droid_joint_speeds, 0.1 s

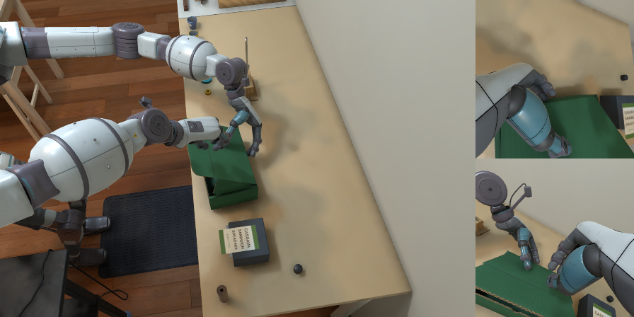R joints -11 132 36 113 75 -31 70, 778 -207 254, 11 19 -98, 99 11 13, 7, tips 22 44 153, 30 72 154, 6 72 155. L joints 104 17 -69 63 94 -68 69, 877 -133 114, -46 -75 -48, -74 3 67, 95, tips 21 -1 153, 30 -116 155, 6 -116 155. Torso joints 379. Base. Camera 793 -811 1079, 6 55 -84, 99 -15 -3

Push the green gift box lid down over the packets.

[0.01, 0.19, 0.29, 0.10, 0.42, -0.56, -0.49, 0.94, 0.000, 0.000, 0.000, 0.000, 0.000, 0.000, 0.000, 0.000, 0.000, 0.00, -0.01, 0.00, -0.02, 0.00, 0.00, -0.01, 0.20, 0.000, 0.000, 0.000, 0.000, 0.000, 0.000, 0.000, 0.000, 0.000, 0.000, 0.000, 0.000, 0.00]
